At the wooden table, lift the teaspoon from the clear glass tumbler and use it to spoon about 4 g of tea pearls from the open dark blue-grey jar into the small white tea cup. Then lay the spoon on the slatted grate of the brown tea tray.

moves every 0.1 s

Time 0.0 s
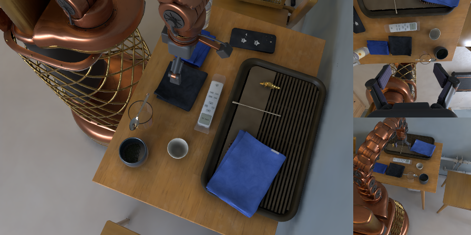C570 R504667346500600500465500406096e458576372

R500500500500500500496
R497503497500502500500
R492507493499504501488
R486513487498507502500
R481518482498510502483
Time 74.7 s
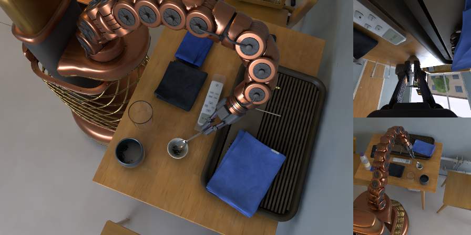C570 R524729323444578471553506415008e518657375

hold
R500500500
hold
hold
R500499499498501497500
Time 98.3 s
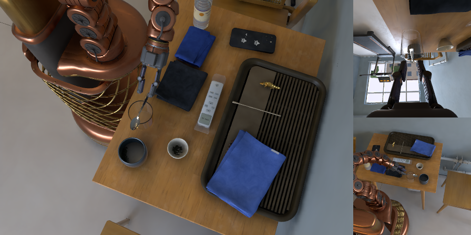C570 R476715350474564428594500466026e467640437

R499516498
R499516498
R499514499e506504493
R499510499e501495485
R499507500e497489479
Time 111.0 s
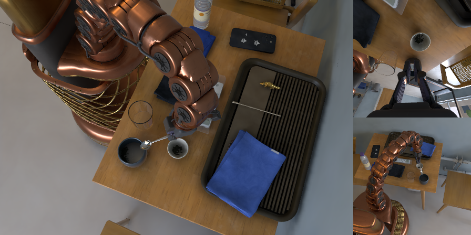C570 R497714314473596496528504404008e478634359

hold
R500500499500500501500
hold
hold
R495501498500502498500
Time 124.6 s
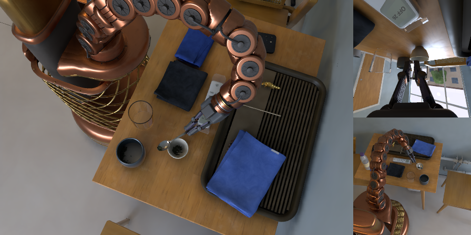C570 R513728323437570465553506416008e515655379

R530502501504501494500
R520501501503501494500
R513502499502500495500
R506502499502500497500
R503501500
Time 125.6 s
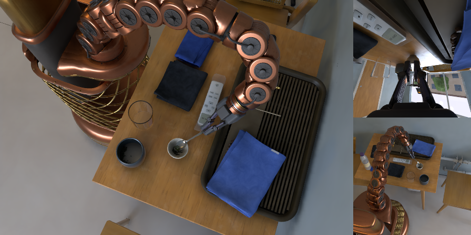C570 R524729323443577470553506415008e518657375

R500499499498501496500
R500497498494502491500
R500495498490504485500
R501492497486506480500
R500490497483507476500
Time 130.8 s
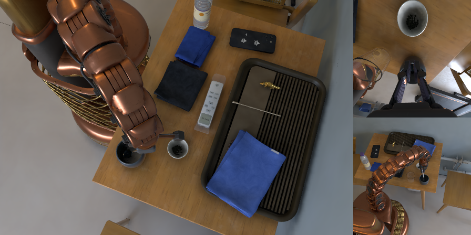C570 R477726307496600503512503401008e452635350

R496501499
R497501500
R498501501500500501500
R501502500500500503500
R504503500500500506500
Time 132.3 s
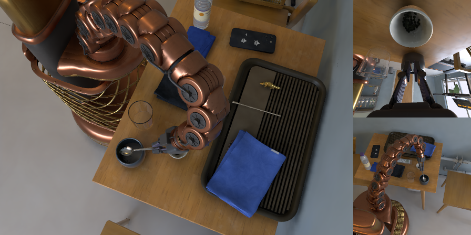C570 R485729308444583500509506401008e494650351

R515499504499496514500
R520499508499493511500
R527499513499489506500
R533500517500485502500
R535499519500483500500
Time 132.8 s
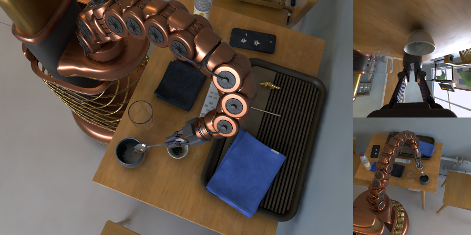C570 R498729313430570487524506403008e509657361

R536500518500483500500
R536500519500483500500
R536500518500484499500
R533500513502489496500
R529501507504494494500
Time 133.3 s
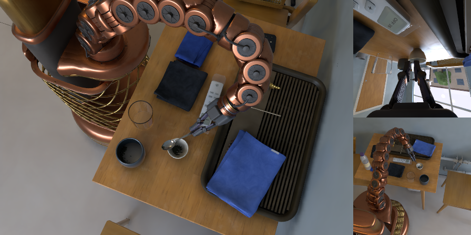C570 R517728323438572468550506414008e517657377

R521502502504497493500
R513502500502499495500
R507501500501500497500
R504501500501500498500
hold
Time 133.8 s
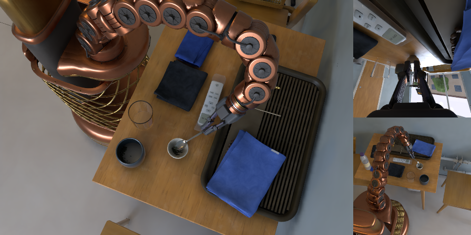C570 R524729323444577470553505416008e518656375

hold
hold
hold
hold
R500499499498501497500
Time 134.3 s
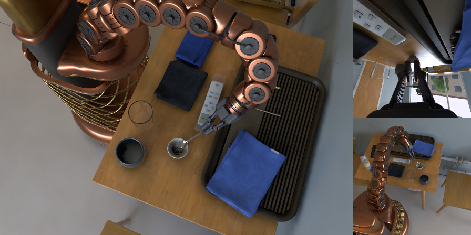C570 R524729323445578470553506416008e518656375

R500497499494503492500
R499495498490505485500
R500492497486505479500
R500490496483506476500
R501489496482508474500
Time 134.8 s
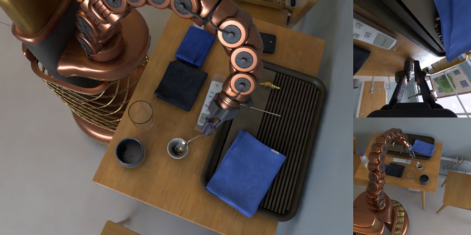C570 R524727322465584458543474414008e507647384

R498488497482510474500
R495487499483512474500
R494487499484513475500
R493487499484514475500
R492488498484516476500
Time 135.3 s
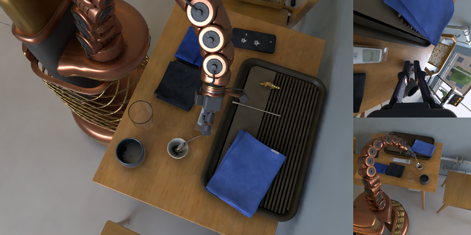C570 R522721321493577437502437423008e495642402

R491489498485517477500
R491491498487517479500
R494492498489515482500
R496495498492511487500
R497496500495506492500
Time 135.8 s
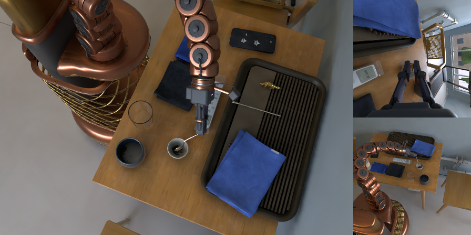C570 R518716319499563422458429443008e495650417

R499498500498503497500
R500499500
R500500500500500500500
hold
R500500500
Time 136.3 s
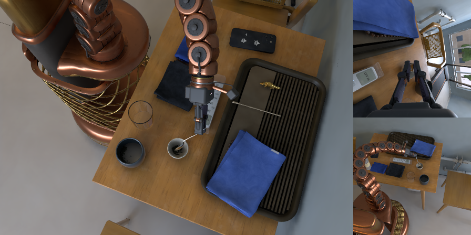C570 R518716319499562421455429445008e495651418

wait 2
R502496501501497504500
R503491503502494508500
R504485506504490514500e495485497
R503482508505486520500e492481497
R493489512506483524500
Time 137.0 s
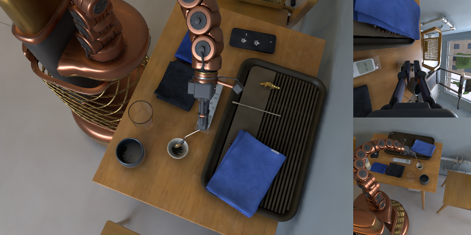C570 R519710322497565424478426437008e493645417

R482498516506482526500
R477502519506482526500
R475503520506483526500
R474503520507483527500
R475503520507482527500
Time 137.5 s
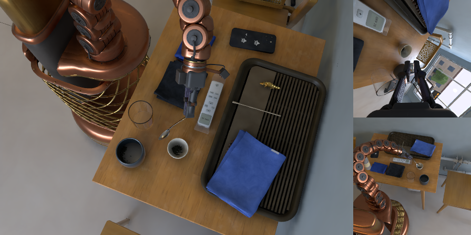C570 R507710332490570429535436432008e484637419

R476503520507482527500
R474504520507482527500
R469505520507483527500
R464506520506483527500
R460507520506482527500
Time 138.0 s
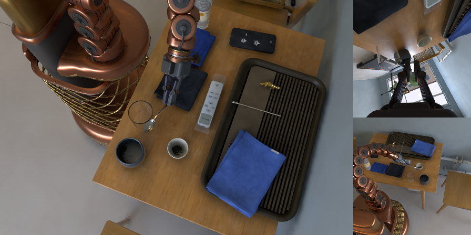C570 R494712341481570431576467445008e474634423

R459508520507483526500
R465509517506486522500
R473511512505490517500
R484516506503495510500
R493520501
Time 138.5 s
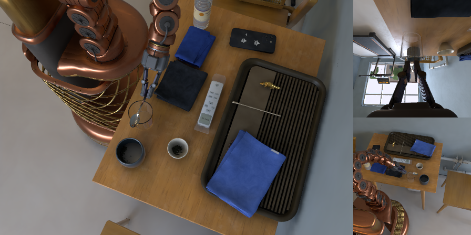C570 R476719349472567431594505467008e466635426

R499516499
R500510499
R500506500
hold
R499501500
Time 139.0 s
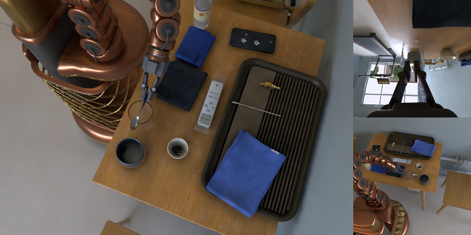C570 R476724349472567431594505467008e470638426

hold
hold
hold
R500500500500500501515
hold
hold
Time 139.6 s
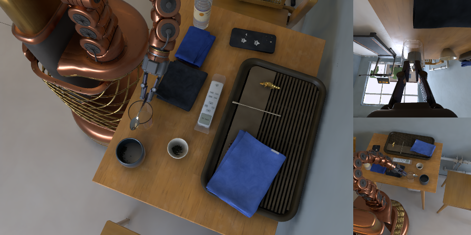C570 R476724349471567431594506467012e470638426

hold
hold
hold
R500496500
R500489501
R501480502500501499503
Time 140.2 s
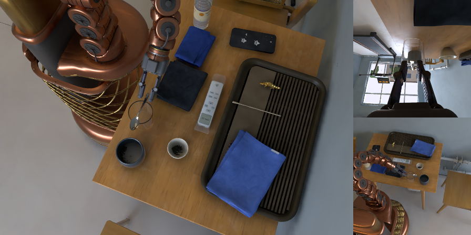C570 R475722349471567431594506467023e469637426

R502472502500502498500
R499474498499507497500
R496485492498512494500
R495494488498516493500
R495496487498517492500
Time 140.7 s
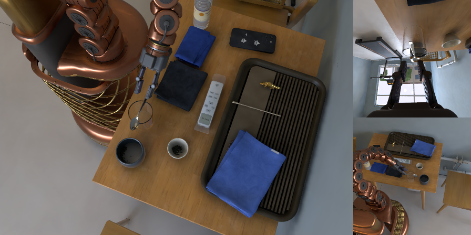C570 R474712347466569436588498452026e465631422

R495496487497517491500
R493497488497517491500
R494497488498516492500
R495497488498516492500
R494497488498517492500
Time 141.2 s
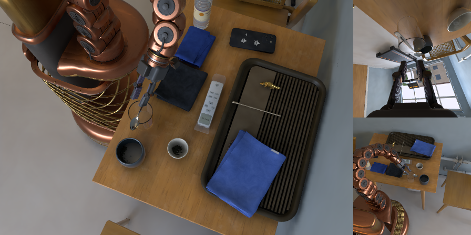C570 R472710340459573445567483428026e469629414

R494497488498517492500
R495496487497516491500
R495496487497516491500
R494497488498517492500
R494497488498517492500
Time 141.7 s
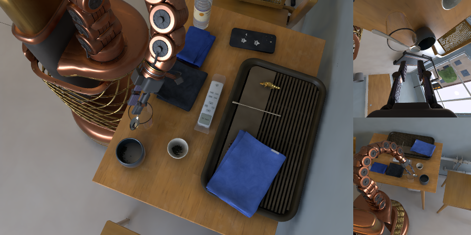C570 R469708334455578457538472412026e470627404

R495497488497516492503
R495497487497516492500
R494498487498517492500
R494499487498517492500
R494502487498516492500
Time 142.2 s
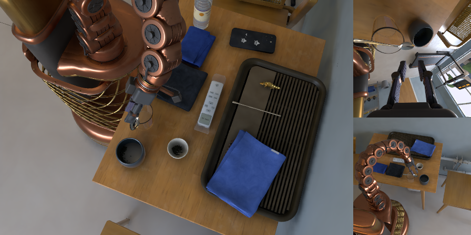C570 R466707328455583467507466406029e469626393

R494507486498516491500
R494510485498517491500
R494511485497517492500
R494511485497516492500
R494511485498516492500
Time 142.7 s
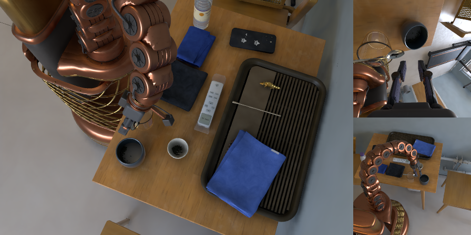C570 R463711320460589477472464411029e467627381

R494511485498516491500
R494511485497516491500
R493510485498517491500
R494511485498517492500
R494511485498516492500
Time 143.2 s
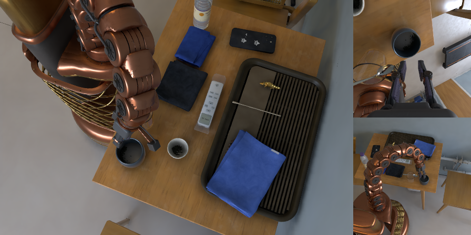C570 R459717311470594486438469428029e462629369

R494511485498516491500
R494509485497516491500
R495509486497515493500
R497507489498511494500
R498505493499507496500e496503494
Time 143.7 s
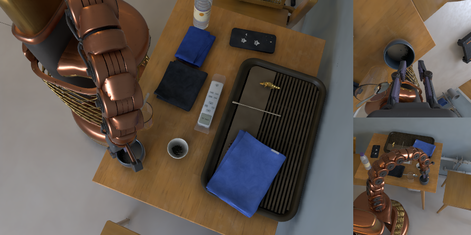C570 R457722303480597490417478448029e455631359

R498502497499504498500e499501498
R499502498499502499500
hold
hold
hold
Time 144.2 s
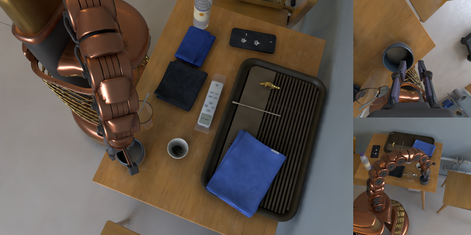C570 R456723302482598490415479452029e455632359

R498507499
R496515498
R495520498
R495521498
R495519498
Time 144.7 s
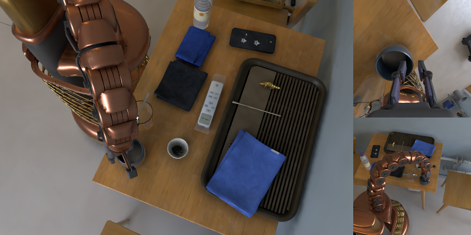C570 R454732301482598490415479452029e455635355

R496514499
R499507500
hold
hold
R500499499500500500471
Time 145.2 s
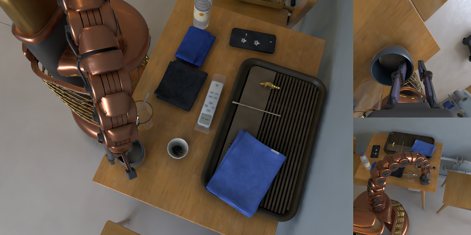C570 R454735301482598490415479452029e455637354

hold
hold
hold
hold
hold
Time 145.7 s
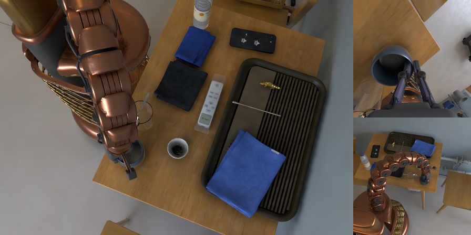C570 R454735301482598490415479452006e455637354

hold
hold
hold
hold
hold
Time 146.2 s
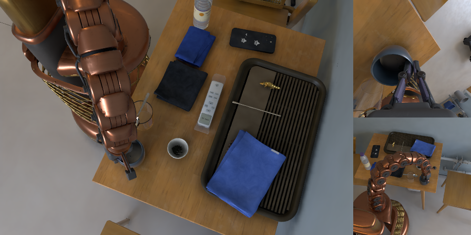C570 R454735301482598490414480452005e454637354

R499496498501500498500
R498492496501500494500
R498492495502500489500
R498495496504500485500
R498498496504500483500
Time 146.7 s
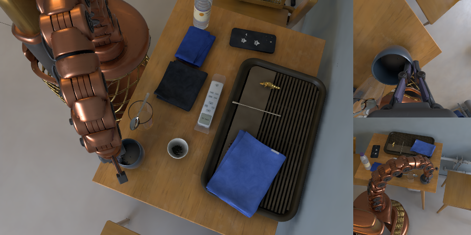C570 R453732299500600495412497452005e442635350

R499498497504500483500
R500499497504500482500
R500499496504500482500
R499500496504500482500
R500501498504500482500
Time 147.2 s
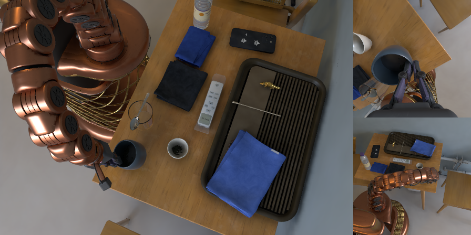C570 R453732297529596501416526452005e419640345

R501502499505500482500
R501502500505500482500
R501502499505500482500
R501502499504500482500
R501503499504500483500
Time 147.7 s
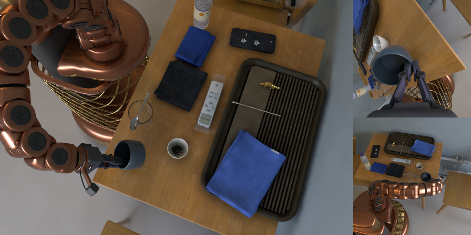C570 R453733296559581509430556456005e401653340

R501503500504500483500
R502502499504500482500
R502502500505500482500
R502503501505500483500e486525489
R502503501505500483500
